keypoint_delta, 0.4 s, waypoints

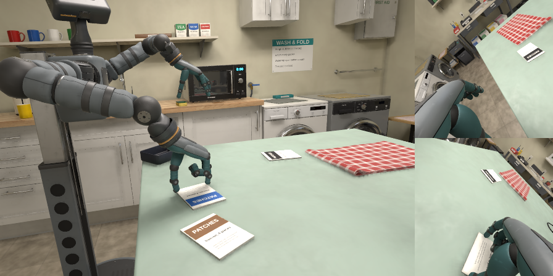R -52 269 606, -2 100 -1, 89 3 46, 48, tips 15 4 124, 15 90 124, 6 44 74, -10 40 66, -21 39 59. L -58 79 1028, 0 100 0, -98 0 -22, 96, tips 15 12 123, 21 -106 124, 4 -106 125, -13 -107 122, -28 -104 102. Camera 1149, -1 24 97, 100 6 0

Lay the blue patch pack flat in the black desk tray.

R499507499497499499505499503t499500500i500500500m500500500l500500500 L499500500501500501501500500
